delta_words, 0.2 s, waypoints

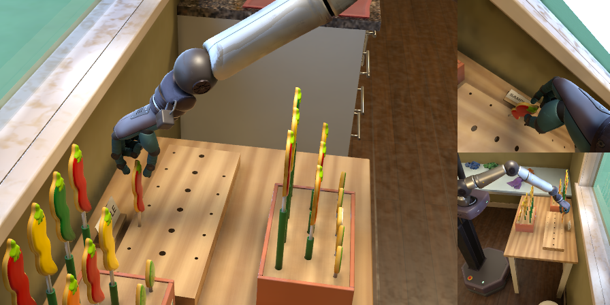R -160 693 973, 0 100 0, -98 0 19, 13, tips 15 27 124, 15 66 125, 7 43 74, -10 40 66, -21 39 60. Base. Camera 863, 1 56 83, 100 -2 0

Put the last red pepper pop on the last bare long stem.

R right 0 close 5t500505500i500495500m500500500r500501499l500500500 B500500500
